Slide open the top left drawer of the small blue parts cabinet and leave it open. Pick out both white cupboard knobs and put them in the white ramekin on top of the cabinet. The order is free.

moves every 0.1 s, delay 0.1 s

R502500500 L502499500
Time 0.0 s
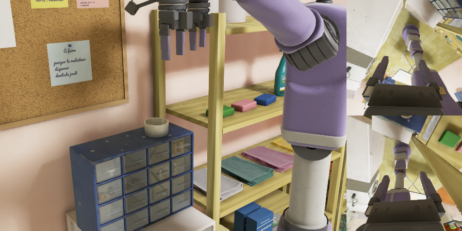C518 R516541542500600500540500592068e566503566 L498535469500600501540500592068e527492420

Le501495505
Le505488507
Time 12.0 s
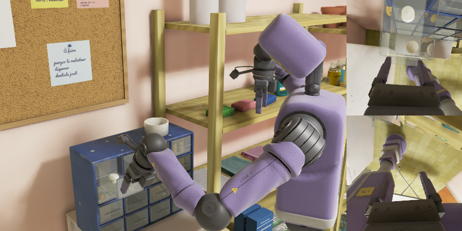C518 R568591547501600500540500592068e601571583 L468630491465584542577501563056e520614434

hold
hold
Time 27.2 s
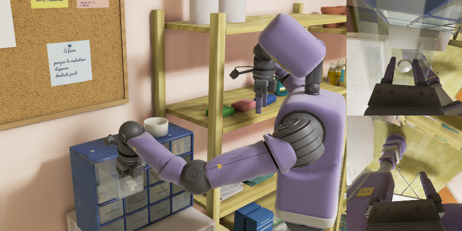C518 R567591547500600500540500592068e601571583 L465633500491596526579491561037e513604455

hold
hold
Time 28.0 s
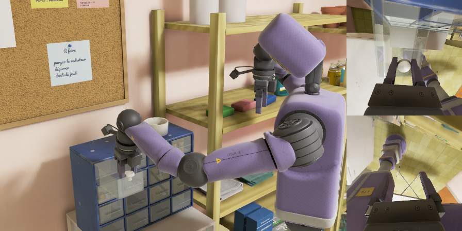C518 R567591547501600500540500592068e601571583 L464621501490596527579491561030e510596457

L512474538506500506500
L514478545508500507500
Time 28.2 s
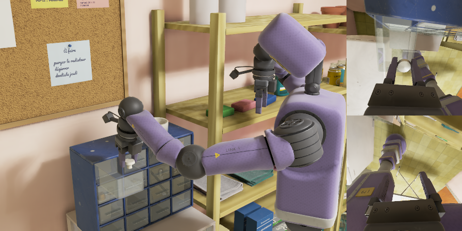C518 R567591547501600500540500592068e601571583 L465615505487595529579492561030e510595459

L515480548508501508500
L516481548508501508500
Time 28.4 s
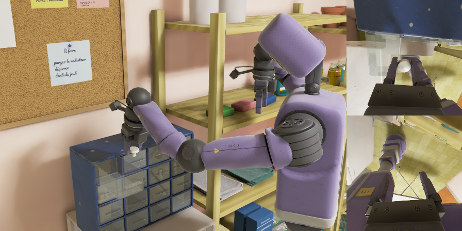C518 R568591547501600500540500592068e601571583 L468609519481592535579494560030e512593468

L516482547508500508500
L515484547508500508500
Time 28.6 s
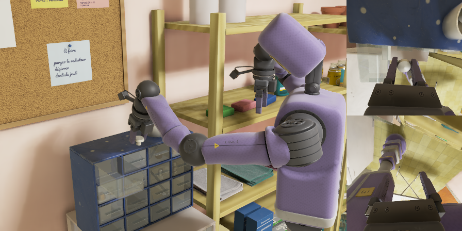C518 R568591547501600500540500592068e601571583 L471605530475588540580495560030e514591474

L515488548508500508500
L516492549508500508500
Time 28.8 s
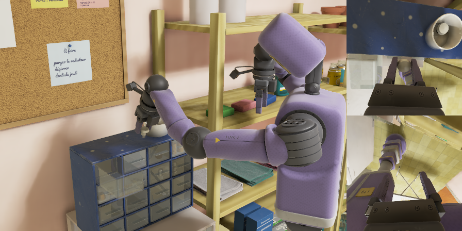C518 R568591547500600500540500592068e601570583 L474602541470584545580497559030e517588480

L516495548508501508500
L515497544508501507500
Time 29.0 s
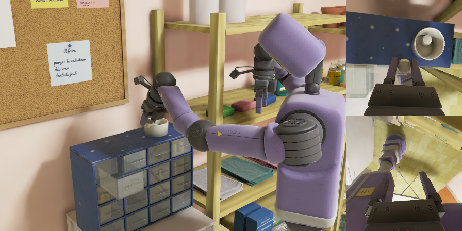C518 R568591547501600500540500592068e601570583 L476601550466581548580498559030e519587483

L513498534507500506500
L509499521504500504500
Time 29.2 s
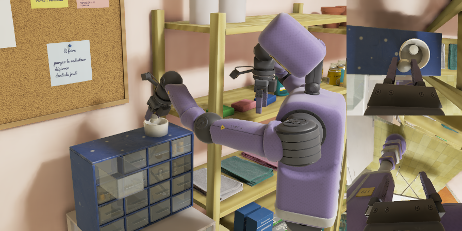C518 R568591547500600500540500592068e600570583 L480600563462575553581500559030e525583491

L505499509502500502500
L503500500
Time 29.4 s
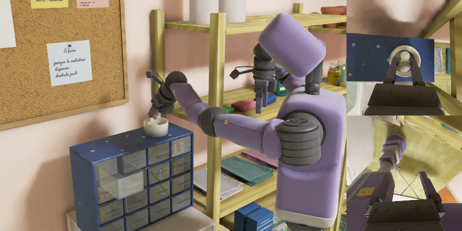C518 R568591547500600500540500592068e600570583 L481600568460573555581500559030e527580494

hold
hold
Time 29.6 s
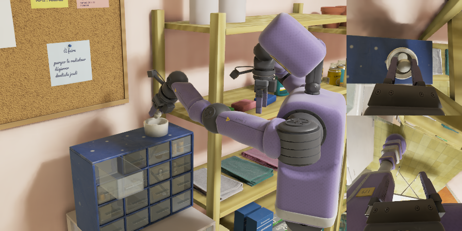C518 R568591547500600500540500592068e600570583 L481600568459573555581500559030e528581494

hold
hold
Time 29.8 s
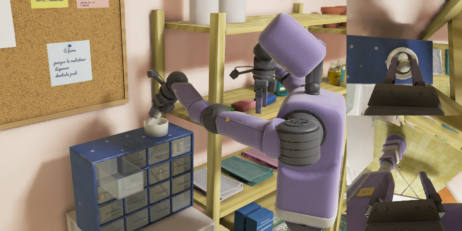C518 R568591547500600500540500592068e600570583 L481600568459573555581500559030e528581494

L504508493499500499500
L506517490497500498500
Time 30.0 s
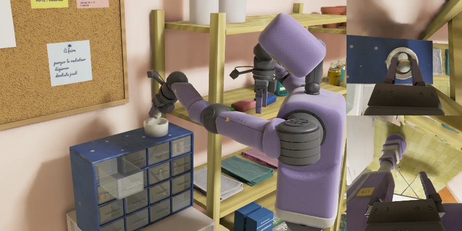C518 R568591547500600500540500592068e600570583 L481602568460573555581500559030e527582493

L505519491496500497500
L503517493
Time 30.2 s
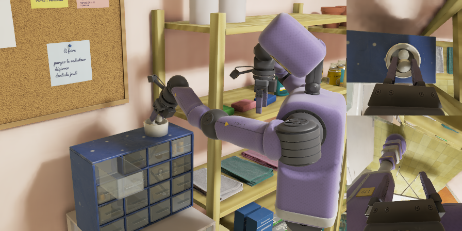C518 R568591547500600500540500592068e600570583 L482606566462576552581500559030e527585493

L502513496499500499500
L501508499500500500500
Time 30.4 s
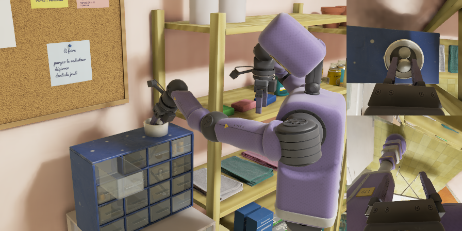C518 R568591547500600500540500592068e600570583 L482610566462577552581500559030e527586493

L500505500502500501500
L500504500503500502500
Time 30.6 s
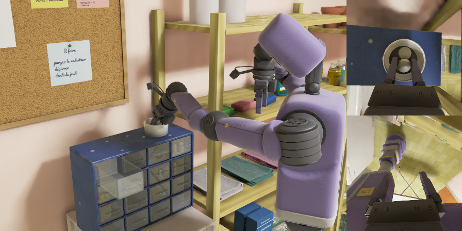C518 R568591547500600500540500592068e600570583 L481611567462576553581500559030e528586493

L500503498
hold
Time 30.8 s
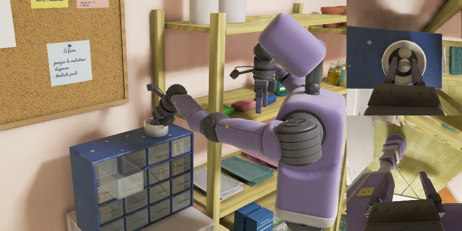C518 R568591547500600500540500592068e600570583 L481612568461575554581500559030e528587493

hold
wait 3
L503499495
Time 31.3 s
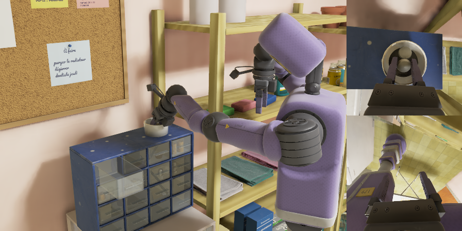C518 R568591547500600500540500592068e600570583 L481612568461575554581500559030e528586494

hold
hold
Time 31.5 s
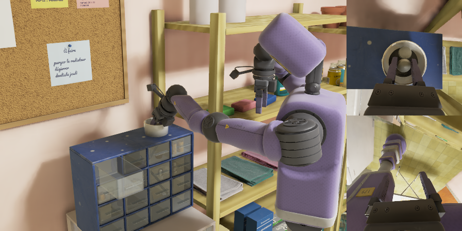C518 R568591547500600500540500592068e600570583 L481612567461575554581500559030e527587493

L502500496500500500510
L502500496500500500505
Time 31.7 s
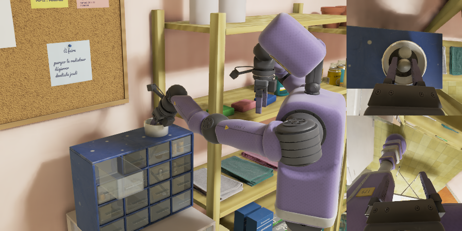C518 R568591547500600500540500592068e600570583 L481612567461575554581500559030e527587493

hold
hold
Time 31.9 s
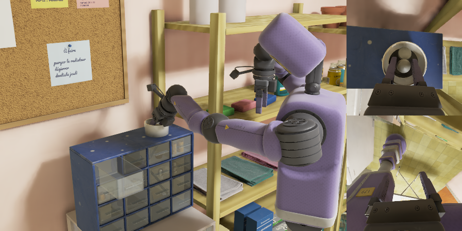C518 R568591547500600500540500592068e600570583 L481612567461575553581500559036e527587493

L502498496
L502493496
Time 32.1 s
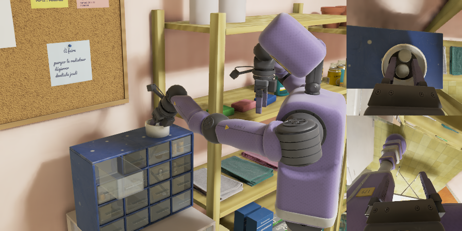C518 R568591547500600500540500592068e600570583 L481612567461575553581500559035e527587493

L502488496
L504481496
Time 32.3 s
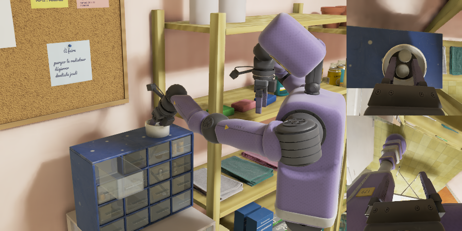C518 R568591547501600500540500592068e600570583 L481610567461575553581500559035e527586493

L505476494
L504479493
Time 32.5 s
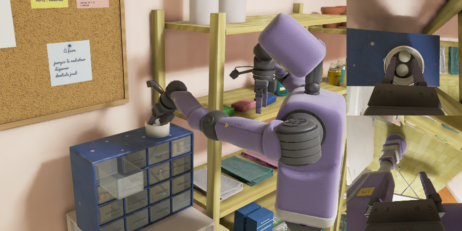C518 R568591547500600500540500592068e600570583 L481606567461575554581500559035e527583493

L503486494
L503493495
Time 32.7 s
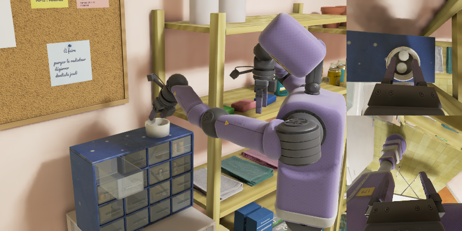C518 R568591547500600500540500592068e600570583 L482602566461575553581500559035e527582493

hold
hold
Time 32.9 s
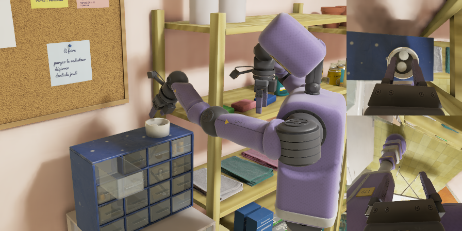C518 R568591547500600500540500592068e600570583 L482601566461575554581500559035e526582493

L504491493499500499534
L508482488498500498500
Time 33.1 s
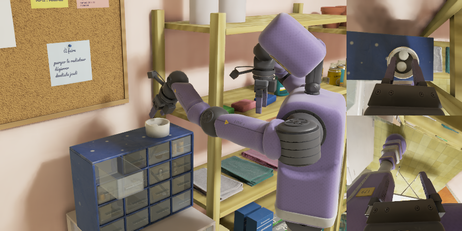C518 R568591547500600500540500592068e600570583 L482600566461575553581500559035e526582493

L512472482496500498500
L514466479495500497500
